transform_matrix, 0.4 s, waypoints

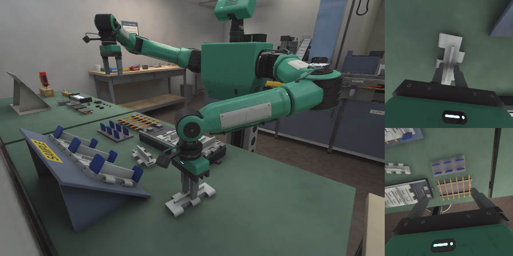R 576 -342 308, 0 0 -100, 0 -100 0, 110. L 707 260 30, 0 0 -100, -17 -98 0, 26. Base. Camera 1035 563 409, -69 -62 -38, -66 75 0
right matrix: 1.000 0.000 -0.002 0.576 0.000 -1.000 0.001 -0.342 -0.002 -0.001 -1.000 0.308; gripper: 0.110
left matrix: 0.985 -0.173 0.000 0.707 -0.173 -0.985 -0.001 0.260 0.000 0.001 -1.000 0.030; gripper: 0.026
base: 0.000 0.000 0.000

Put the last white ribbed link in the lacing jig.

left matrix: 0.985 -0.173 0.000 0.706 -0.173 -0.985 -0.001 0.260 0.000 0.001 -1.000 0.030; gripper: 0.002
